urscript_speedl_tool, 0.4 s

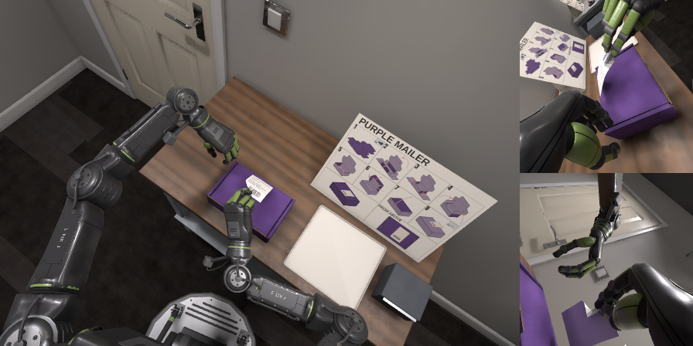R 20 795 297, 40 37 84, -43 -73 53, 0, tips 15 47 122, 24 48 124, 6 51 124, -10 43 56, -22 42 51. L -64 826 432, 0 100 0, -91 0 42, 25, tips 15 -27 125, 21 -67 126, 4 -67 126, -13 -68 122, -28 -69 110. Base. Camera 1810, 6 91 42, 100 -7 0

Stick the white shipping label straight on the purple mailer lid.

speedl(in_tool([0.037, -0.034, 0.015, 0.07, -0.05, -0.04]), a=5) # right
rq_move(255) # right
set_thumb([0.000, 0.000, 0.000]) # right
set_index([0.000, 0.000, 0.000]) # right
set_middle([0.000, 0.000, 0.000]) # right
set_ring([0.000, 0.000, 0.000]) # right
set_little([0.000, 0.000, 0.000]) # right
speedl(in_tool([0.000, 0.000, 0.000, 0.00, 0.00, 0.00]), a=5) # left
rq_move(190) # left
set_thumb([0.000, 0.000, 0.000]) # left
set_index([0.000, 0.000, 0.000]) # left
set_middle([0.000, 0.000, 0.000]) # left
set_ring([0.000, 0.000, 0.000]) # left
set_little([0.000, 0.000, 0.000]) # left
set_base([0.000, 0.000, 0.000])
